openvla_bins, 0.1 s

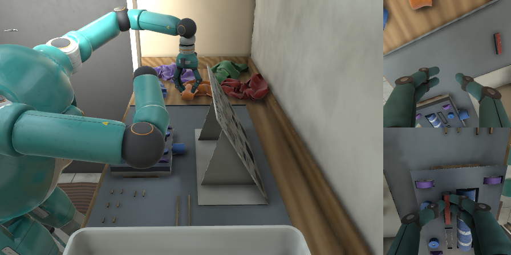R -130 67 987, -1 87 49, -100 -1 -1, 5, tips 0 -11 144, 12 11 146, -12 11 148. L -17 -156 1249, 0 88 48, 90 20 -38, 30, tips 0 24 145, 12 -23 146, -12 -22 146. Base. Camera 606, 0 -87 -49

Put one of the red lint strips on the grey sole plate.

128 129 128 128 128 128 0 128 128 128 128 128 128 128 128 128 128 128 128 128 128 128 60 128 128 128 128 128 128 128 128 128 128 128 128
